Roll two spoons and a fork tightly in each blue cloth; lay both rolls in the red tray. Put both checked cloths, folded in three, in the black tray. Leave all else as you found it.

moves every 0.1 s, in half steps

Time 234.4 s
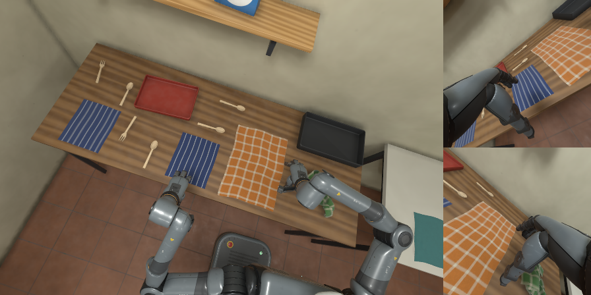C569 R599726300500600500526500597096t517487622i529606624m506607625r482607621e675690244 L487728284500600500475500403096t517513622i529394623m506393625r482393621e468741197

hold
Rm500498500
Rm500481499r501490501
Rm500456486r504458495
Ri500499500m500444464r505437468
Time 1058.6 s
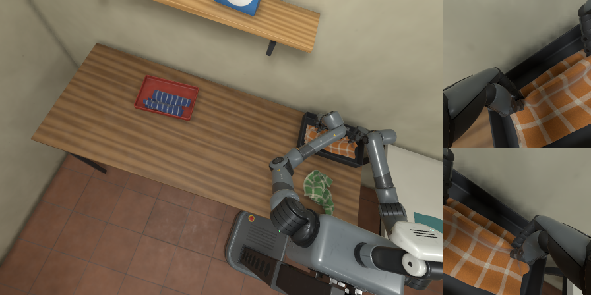C569 R719773367485597482529522593000t516534624i524550625m506551625r486543556e717729264 L672773382502597477471478407000t516465625i524449625m506449626r486457556e596732311

R504520514497500502500 L503520512497500502500
R504516510 L504514510
R501508506 L504510507
R501504502 L501504502499500498500
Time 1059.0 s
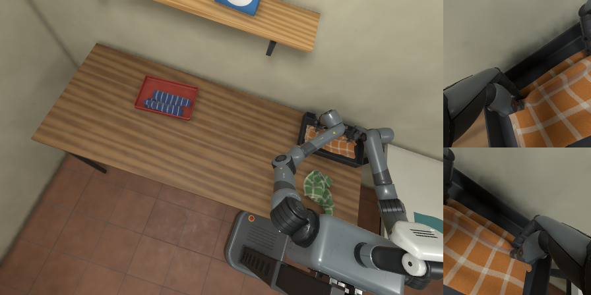C569 R720777370484597480528524593000t516534624i524550625m506551625r486543556e715727267 L673777384501597475472476407000t516465625i524449625m506449626r486457556e598730312

hold
L500498500500500500500
L500500500
hold
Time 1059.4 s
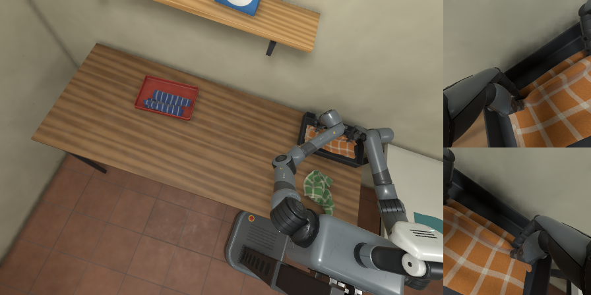C569 R720777370485597480528524593000t516534624i524550625m506551625r486543556e715727267 L673777384501597474471476407000t516465625i524449625m506449626r486457556e599730312

R501502502497500499500 L499502503
R501502506496500500500 L501502506498500501500
R500502512496500500500 L503502508494500501500
R502504511494500501500 L504504510494500501500
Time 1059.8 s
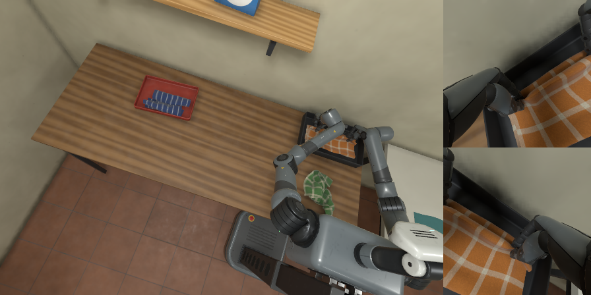C569 R720777371484596478528526592000t516534624i524550625m506551625r486543556e714725269 L673777385501596473472475408000t516465625i524449625m506449626r486457556e600728313

R503506512495500503500 L503506512494500501500
R502506511495500503500 L505504511494500501500
R503502508496500500500 L503502508
R500500504497500499500 L500502504498500501500
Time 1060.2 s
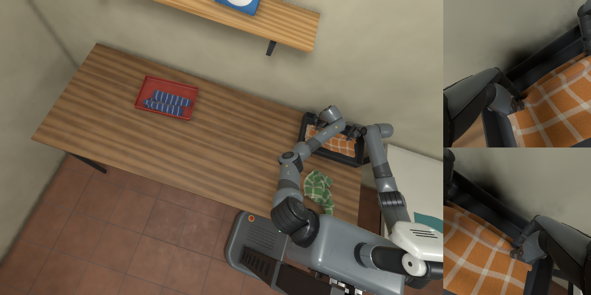C569 R721778373483595474528530591000t516534624i524550625m506551625r486543556e711721274 L674778387500595469472470409000t516465625i524449625m506449626r486457556e604724314

hold
hold
hold
R502500503502500499500t502512497 L501500502502500499500t502488496i499507497
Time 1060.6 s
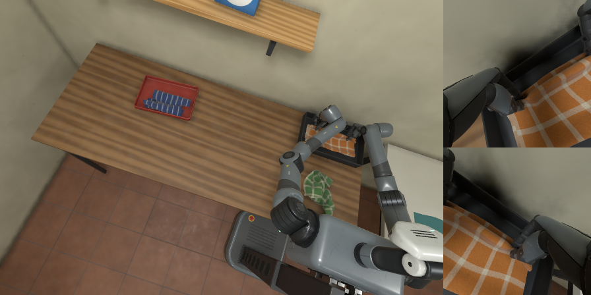C569 R721778373483595474528530591000t516534624i524550625m506551625r486543556e711720275 L674778388499595468472470409000t516465625i524449625m506449626r486457556e605724315

R501500506504500500500t501507498i500500499m500500499r500499503 L501500506504500500500t501493497i500501499m500500498r500501502
R501500506504500500500t501497499i501511501m500511500r500499505 L501500506504500500500t501504499i501490501m500489500r500501505
R502502503506500499500t501490499i502518501m500519500r500496507 L501500506505500497500t501510499i502481500m500481500r500502509
R503500505506500499500t501488499i502520499m500518499r500498507 L501500506505500497500t501511500i502480501m500482500r500501508
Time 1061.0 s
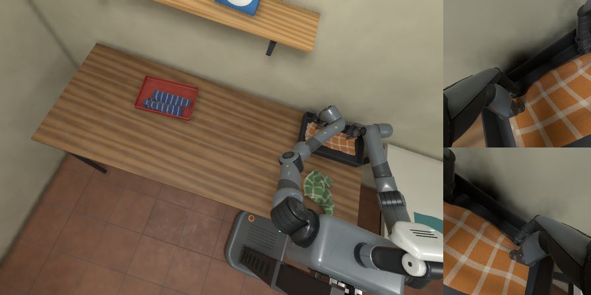C569 R721779374484596477528527592016t517530624i525561626m506564625r487540562e711721274 L674778389501596472472473408016t517471624i525440627m506436625r487459563e605724315

R501500506505500497500i501513499m500514499r500500506 L501500506506500499500m500490499
R501498506505500497500t500496500m500508499r500501504 L501500506i501494499m500495499
R501500506504500500500i500501500 L501502506504500500500t500501500m500499500r500500501
R501500506504500500500 L501500506506500499500
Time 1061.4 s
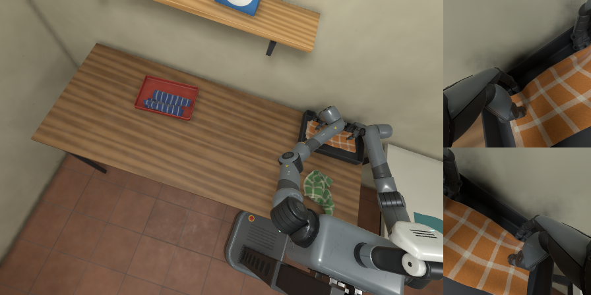C569 R722778376485597481529523593032t517523623i526570625m506574624r487540567e711721274 L675779391501597475471477407030t517477624i526430625m506429624r487459566e604724314

R501500506506500499500m500500501 L503500505506500499500
R500500504506500499500m500499500 L500498504506500499500m500501500
R501498502506500499500m500497500 L499496503505500497500
R500490504m500497500 L499492503503500498500
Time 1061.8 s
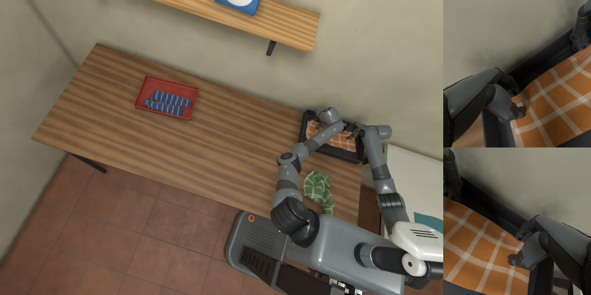C569 R722778377486598485529519594031t517523623i526570625m506572624r487540567e712723272 L675778392503598479471481406030t517477624i526430625m506430624r487459567e603726314

R501482506503500498500m500497500 L500484504504500500500
R501472506506500499500 L503472505506500499500
R502468503510500496500 L502466503510500496500
R502460499514500496500 L500460500514500496500
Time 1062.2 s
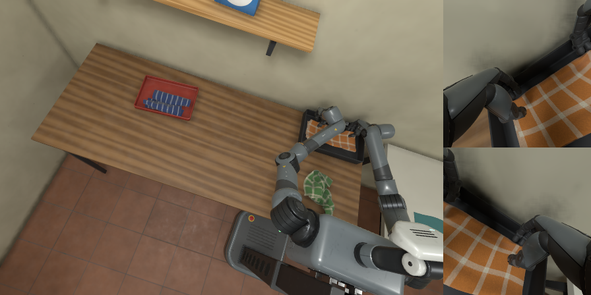C569 R723772379488599490529513595030t517523624i526570625m506570624r487540567e713723271 L676772393505599485471487405030t517477624i526430625m506430624r487459567e601726314

R499456494516500495500 L497456495516500495500
R497454488517500494500 L495456489516500495500
R495456484516500495500 L495456484516500495500
R494464483514500496500e522518467 L494462483514500496500
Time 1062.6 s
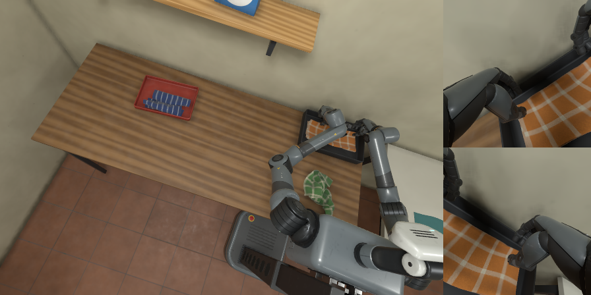C569 R722763377492600503529500596030t517523624i526570625m506570624r487540567e717729264 L675763391508600497470500405030t517477624i526430625m506430624r487459567e595730313

R495472484511500498500 L495472484511500498500
R498486489 L497486492
L499496498502500499500
hold
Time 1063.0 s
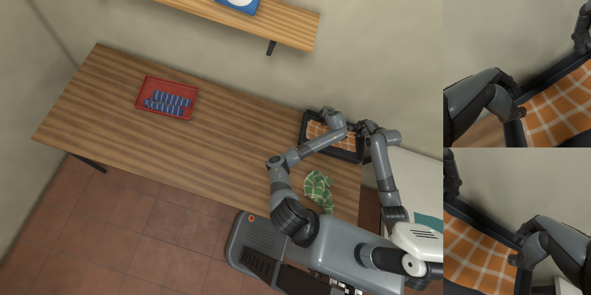C569 R722760375493600506529496595030t517523624i526570625m506570624r487540567e720730260 L674760389509600501470504405030t517477624i526430625m506430624r487459567e592732312

hold
hold
B494500501
B484500502
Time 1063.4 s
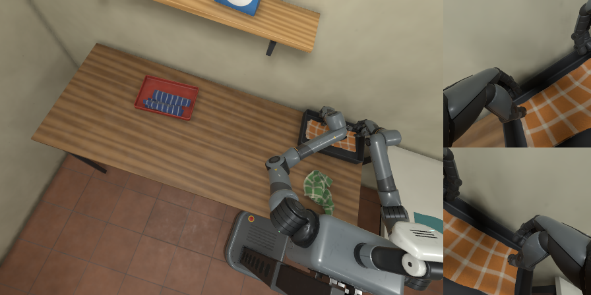C569 R721761374492600505529497596030t517523624i526570625m506570624r487540567e720730260 L674761389509600501470503405030t517477624i526430625m506430624r487459567e592732311

B471500504
B461500507
B451500509
B444499510
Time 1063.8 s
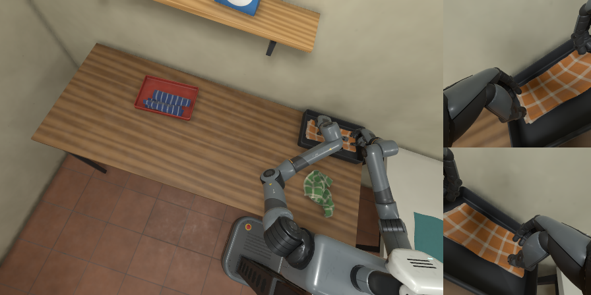C569 R711760359492600505528497596030t517523624i526570625m506570624r487540567e713730246 L664760372509600501472503404030t517477624i526430625m506430624r487459567e585732296

B438499510
B435499509
B434499508
B435499509
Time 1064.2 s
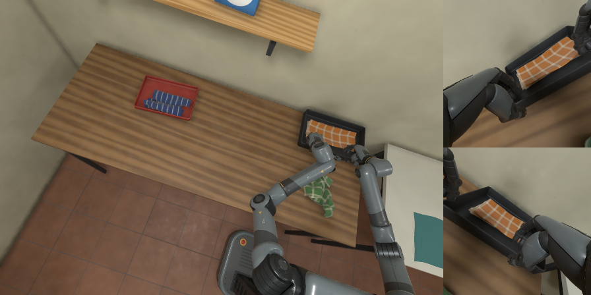C569 R697760335492600505524497597030t517523624i526570625m506570624r487540567e702730223 L649760347509600501475504403030t517477624i526430625m506430624r487459567e572733269

B438499508
B443500507
B451500506
B460500506
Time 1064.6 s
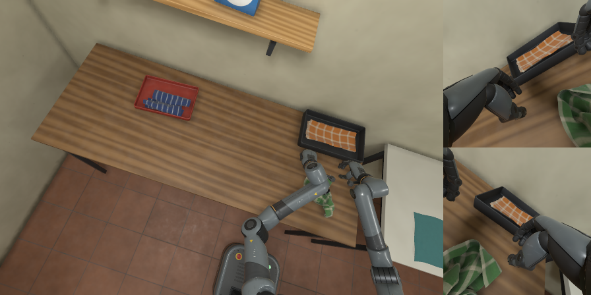C569 R686760314492600506523496597030t517523624i526570625m506570624r487540567e694730202 L638760325509600502477504403030t517477624i526430625m506430624r487459567e563733245

B471500506
B482500503
B493500501
hold
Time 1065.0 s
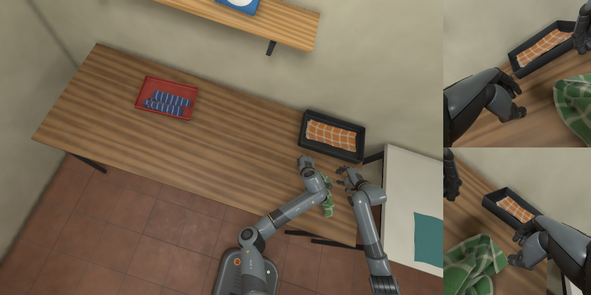C569 R683760309492600505522496598030t517523624i526570625m506570624r487540567e690730195 L635760319509600502478504403030t517477624i526430625m506430624r487459567e559733236

hold
hold
hold
Rt500499500i500501500m500501500
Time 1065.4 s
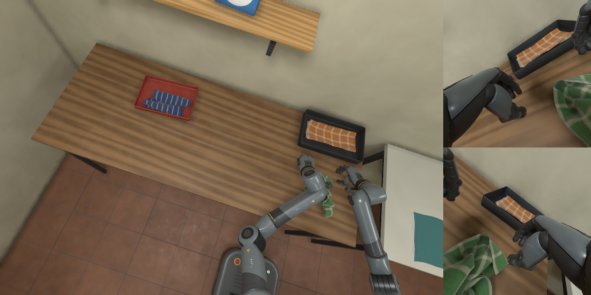C569 R683760309492600505522497598030t517523624i526570625m506570624r487540567e691730195 L635760320509600502478504403030t517477624i526430625m506430624r487459567e559733236

R493504504500502500500t500497500i500503500m500503500 L493498497500502496500t500506500i501494500m500494500
R489512512498504501500 L485498495501502490500t500508500i501492500m500492500
R481516519496506500500 L472496494502502485500t500507500
R476518522496508500500 L466494491502504480500
